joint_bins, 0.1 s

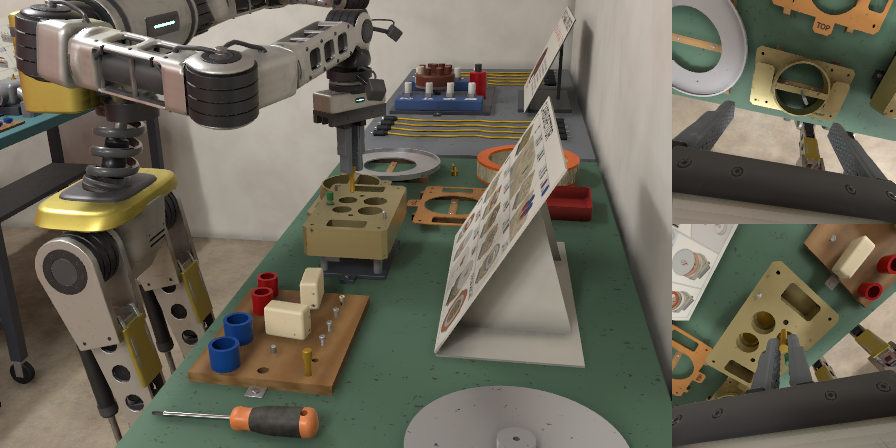R joints 80 20 -79 96 -98 98 -69, 428 -35 187, 0 0 -100, -60 -80 0, 11. L joints 110 77 -108 122 -86 89 -135, 355 322 213, 0 0 -100, 2 -100 0, 110. Torso joints 470. Base. Camera 693 -1163 529, -24 90 -36, 97 24 -4

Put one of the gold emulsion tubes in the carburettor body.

131 115 128 118 129 130 132 20 128 128 128 128 128 128 128 255 128 128 128 128
